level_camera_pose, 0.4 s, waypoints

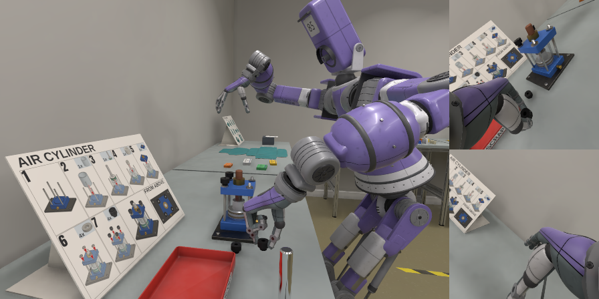R 35 12 1105, 0 100 0, -100 0 2, 96, tips 15 -12 123, 21 106 124, 4 106 125, -13 107 122. L 87 290 550, 0 100 0, 83 0 -56, 9, tips 16 -30 124, 15 -64 125, 6 -45 63, -10 -43 56. Base. Camera 350, 0 16 99, 100 0 0
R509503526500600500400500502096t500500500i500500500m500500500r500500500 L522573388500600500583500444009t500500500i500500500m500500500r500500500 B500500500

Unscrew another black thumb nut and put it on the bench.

L522582387500600500563500423000t501489497i501510497r500501501
